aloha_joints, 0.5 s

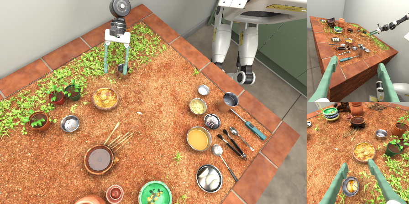R joints 47 129 -72 110 24 10 -77, 455 -748 101, 72 -3 -69, 4 -100 9, 63. L joints 101 49 -37 110 -64 27 -102, 587 121 245, 4 -93 -37, -98 -10 15, 124. Torso joints 226. Camera 941 -657 811, -44 10 -89, -2 99 12
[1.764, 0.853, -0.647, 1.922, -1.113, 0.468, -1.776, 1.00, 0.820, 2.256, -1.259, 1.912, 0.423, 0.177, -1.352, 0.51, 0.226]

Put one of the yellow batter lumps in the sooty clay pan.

[1.763, 0.855, -0.646, 1.923, -1.112, 0.470, -1.776, 1.00, 0.574, 2.115, -0.909, 1.515, 0.293, 0.506, -1.445, 0.43, 0.226]
